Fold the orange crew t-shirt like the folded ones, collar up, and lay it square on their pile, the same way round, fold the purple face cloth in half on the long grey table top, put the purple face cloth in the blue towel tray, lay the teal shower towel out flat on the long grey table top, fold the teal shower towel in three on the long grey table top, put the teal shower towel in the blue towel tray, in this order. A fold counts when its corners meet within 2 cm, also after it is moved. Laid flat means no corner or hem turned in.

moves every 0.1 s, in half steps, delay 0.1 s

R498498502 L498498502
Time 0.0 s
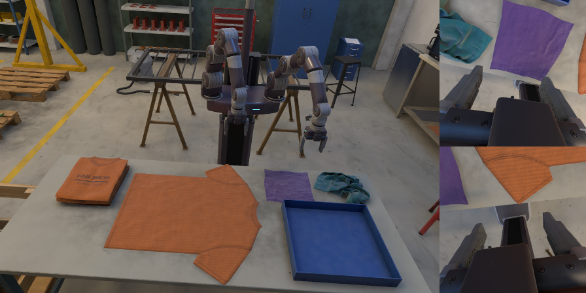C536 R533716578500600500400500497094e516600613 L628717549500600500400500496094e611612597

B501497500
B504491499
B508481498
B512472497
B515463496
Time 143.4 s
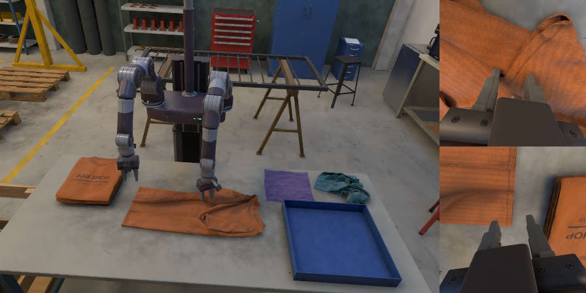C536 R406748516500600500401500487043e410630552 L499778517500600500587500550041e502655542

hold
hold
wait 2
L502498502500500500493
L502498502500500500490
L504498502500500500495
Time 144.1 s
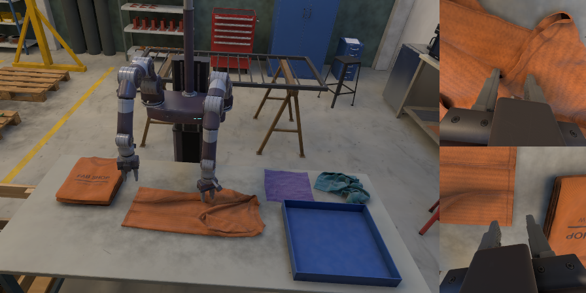C536 R406748516500600500401500487043e410630552 L499778517500600500587500550034e502656542

L504498502500500500490
L503498504
L503500504500500500497
hold
L504498502500500500493
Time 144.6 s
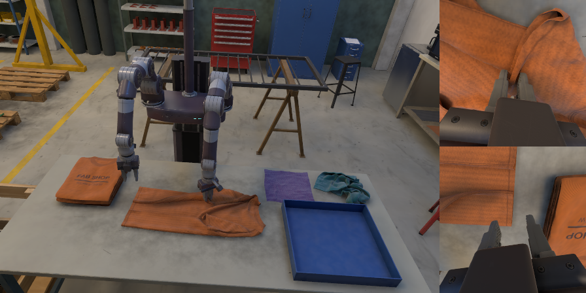C536 R406748516500600500401500487043e410630552 L500778518500600500587500550018e503656542

L503498504
L503498504500500500494
L503498504500500500494
L503498504
hold
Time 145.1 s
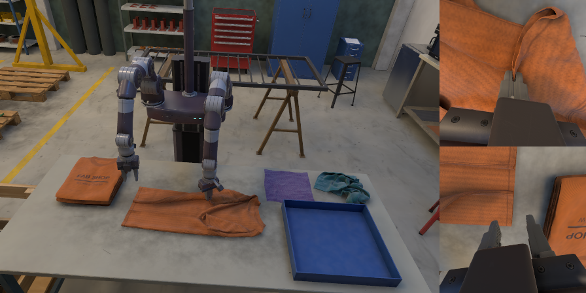C536 R406748516500600500401500487043e410630552 L501778518500600500587500550003e504655542

hold
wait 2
L504492502500498500500
L508480503500496500500
L514464504500490500500
L519450508500484500500
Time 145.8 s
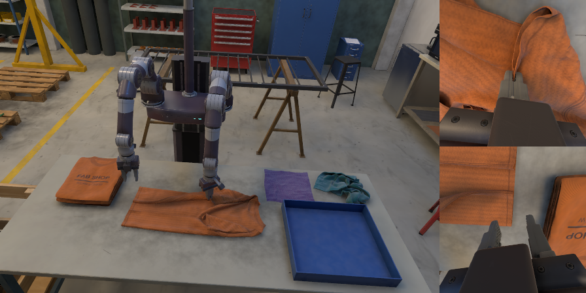C536 R406748516500600500401500487043e410630552 L502774519500600500585500553003e505651543

L527440513500478500500
L532436516500474500500
L538434523500472500500
L539436527500472500500
L540440533502472500500
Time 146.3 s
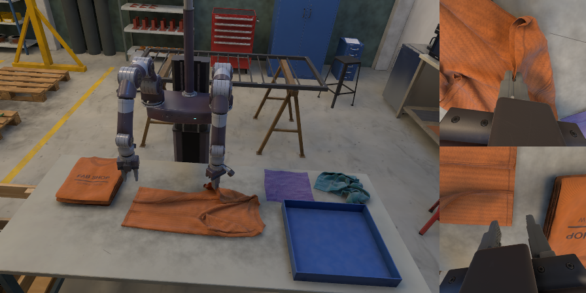C536 R406748516500600500401500487043e410630552 L511757523499600499570501571003e512635549

L542446539502472500500
L543454546502470498500
L544466552502468498500
L543486560500468500500
L541504563500470500500
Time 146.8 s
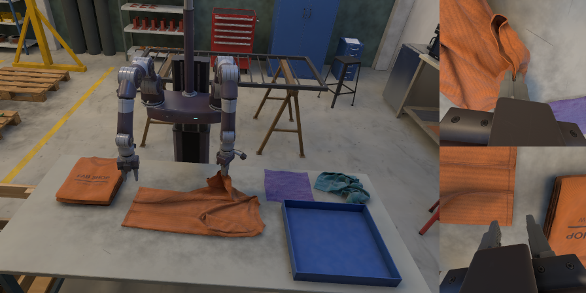C536 R406748516500600500401500487043e410630552 L523747536499600499547501588003e520624557

L538516567502472498500
L534520569502472498500
L530524568500474500500
L528528566500478500500
L527534562500480500500
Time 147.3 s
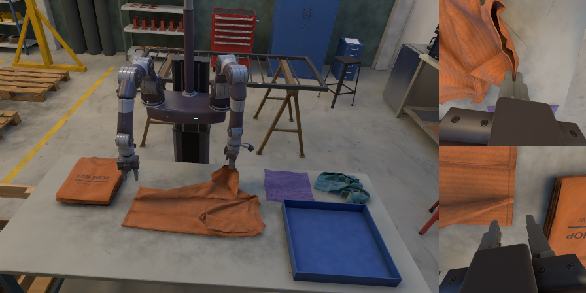C536 R406748516500600500401500487043e410630552 L532754554500600500524500597003e530627560

L525540559500480500500
L521546555500482500500
L520552551500484500500
L518556549500488498500
L516554550500490498500
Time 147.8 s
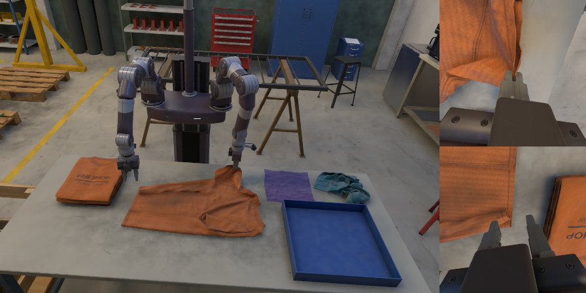C536 R406748516500600500401500487043e410630552 L538767568499600500508500600003e542641562

Re500500498 L514548548500492498500e531552528
L513542542500494498500
L508528531
L506516519
L503508508
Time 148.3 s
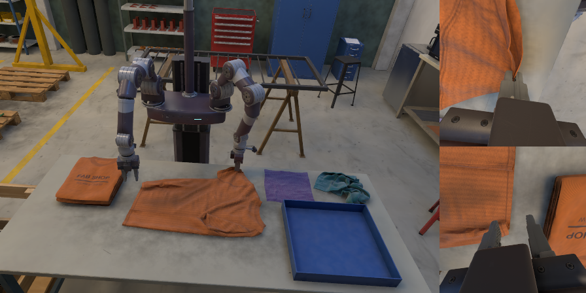C536 R406748516500600500401500487043e410630552 L541777577500600500504500600003e549652567

hold
hold
hold
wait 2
L498498502
hold
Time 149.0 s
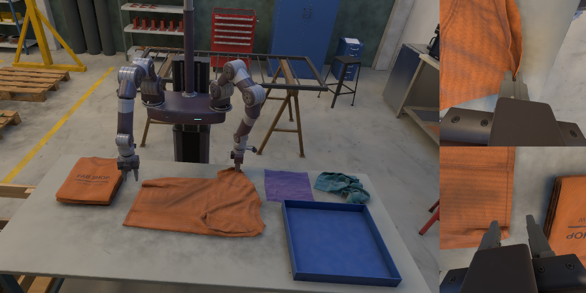C536 R406748516500600500401500487043e410630552 L541778578500600500504500600003e550652567

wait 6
L498500504
L493500507
L486502514
L482502518
L477502521
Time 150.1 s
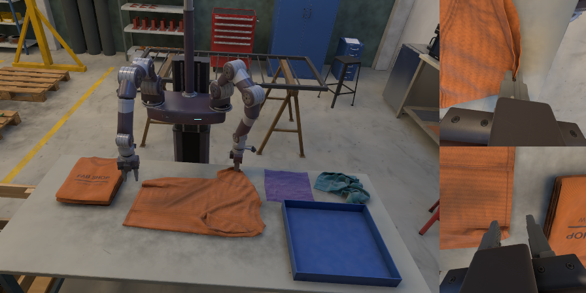C536 R406748516500600500401499487043e410630552 L539778579500600500504500600003e549653567

L473502523
L474502519
L478502517
L482500512
L489500507
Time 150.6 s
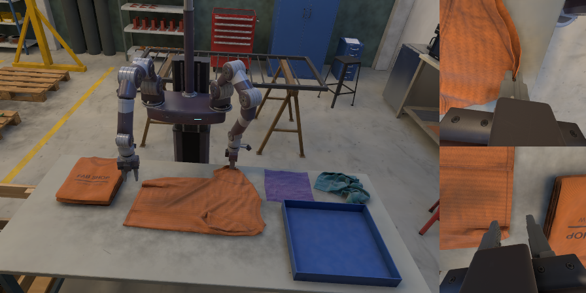C536 R406748516500600500401500487043e410630552 L533779584500600500504500600003e546656566

hold
L498498504
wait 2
L500500502
R500500502500498500500
R501502506500494500500
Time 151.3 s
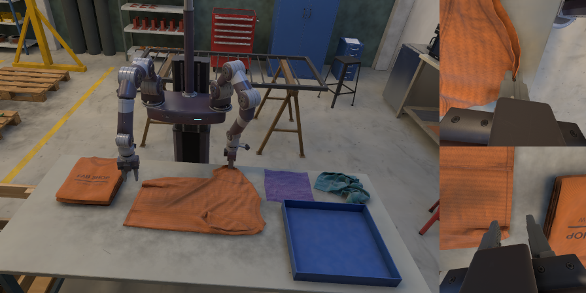C536 R406748516500600500401500487043e410630552 L532779584500600500504500600003e544656566

R503506512500490500500
R506512521500480500500
R509518527500472500500
R510520531500468500500
R510522533500464500500
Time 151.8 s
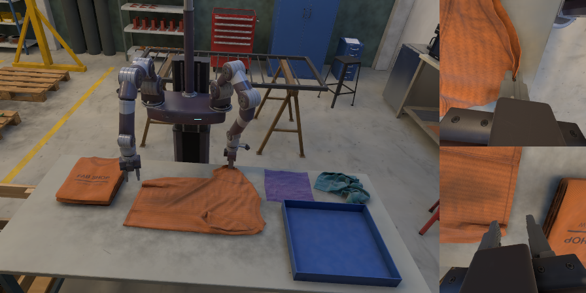C536 R407751520499600500405500469043e411632552 L532779584500600500504500600003e544656566

R510522533500464500500
R510522533500466500500
R512522534500466500500
R512522534500464500500
R510522533500464500500
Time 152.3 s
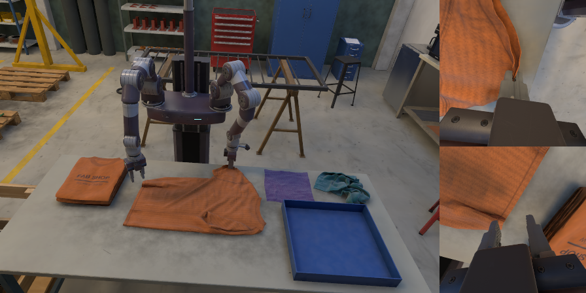C536 R410757528499600500418500442043e413634552 L532779584500600500504500600003e544656566

R510522533500466500500
R510522535500466500500
R510522533500466500500
R512524536500466500500
R510522533500466500500
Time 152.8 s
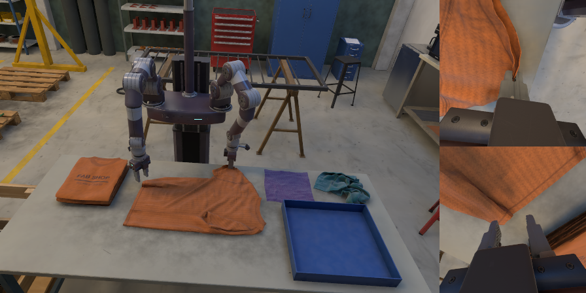C536 R413763537499600500442500419043e414637552 L532779584500600500504500600003e544656566

R510522531500466500500
R509520529500468500500
R507514523500476500500
R504508517500486500500
R501504508500494500500
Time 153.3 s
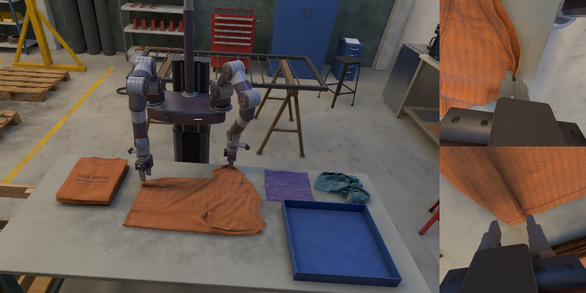C536 R416769544500600500468500405043e417642554 L532779584500600500504500600003e544656566

R500500504
hold
hold
R500500504500496500500
R500502504500492500497
R497504506500486500500
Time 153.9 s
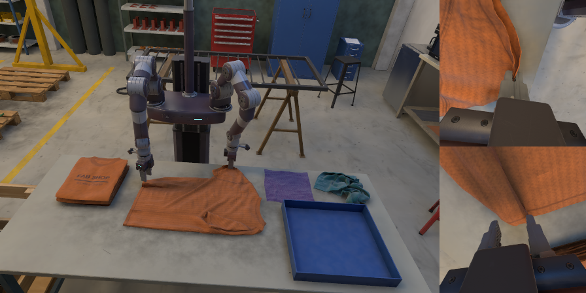C536 R416770545500600500471500404043e417643555 L532779584500600500504500600003e544656566

R497506508500480500500
R499508508500474500500
R499512508500472500500
R499516508500470500500
R497520506498472500497
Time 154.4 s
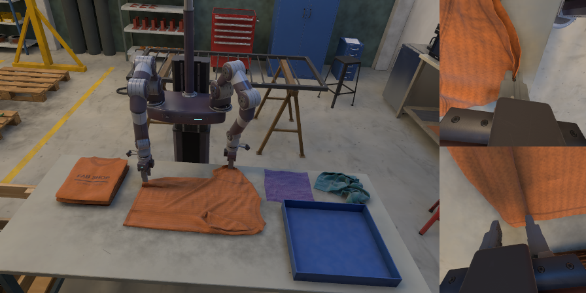C536 R416772547500600501491501400040e417645556 L532779584500600500504500600003e544656566

R497528506498476500500
R500532504500480500497
R500530502500486500500
R500526500
R498518500500498500500
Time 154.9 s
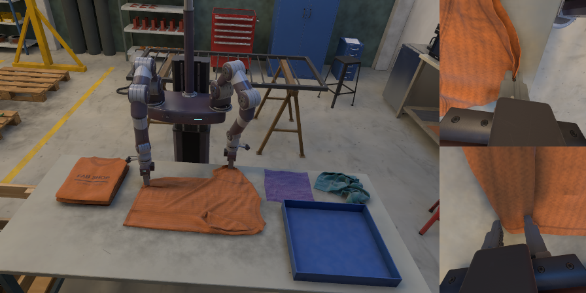C536 R416781548500600500513500401036e417655557 L532779584500600500504500600003e544656566

R498510502
R500506502
R500506502500500500500
hold
hold
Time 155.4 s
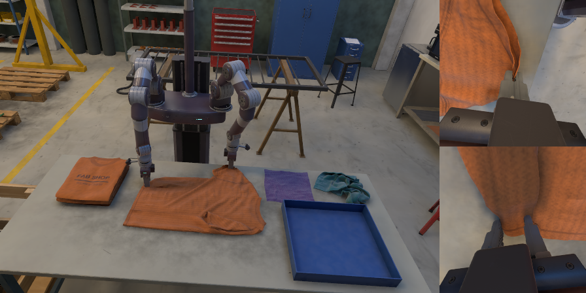C536 R416782548500600500513500401036e417655557 L532779585500600500504500600003e544656566

R500506502500500500492
hold
hold
hold
R498506504502500500496
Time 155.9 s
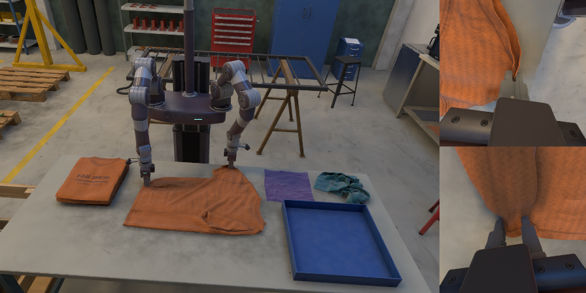C536 R416782547500600499514499401028e417655558 L532779585500600500504500600003e544656566

hold
R500506504502500500492
hold
R498506504502500500495
hold
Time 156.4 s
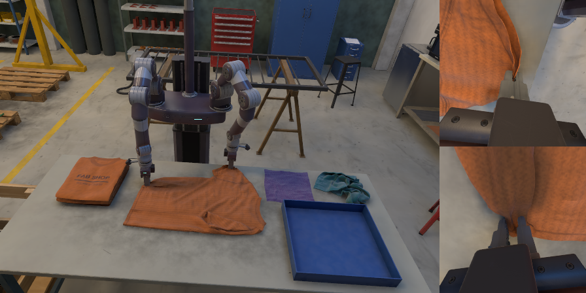C536 R416782547499600499514499401018e417655557 L532779585500600500504500600003e544656566

R500506504502500500493
R500506502502500500493
hold
hold
hold
